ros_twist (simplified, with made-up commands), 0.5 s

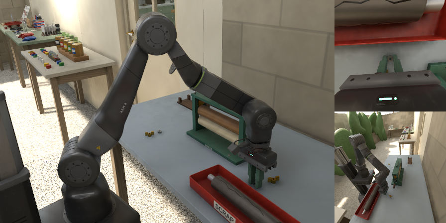R 460 -338 15, 0 0 -100, 16 99 0, 17. Base. Camera -256 -797 619, 59 71 -40, 75 -66 -6

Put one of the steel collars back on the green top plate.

twist: {linear: {x: 0.007, y: 0.006, z: 0.075}, angular: {x: 0.00, y: 0.00, z: 0.00}}
gripper: {position: 0.000}
cmd_vel: {linear: {x: 0.000, y: 0.000}, angular: {z: 0.000}}
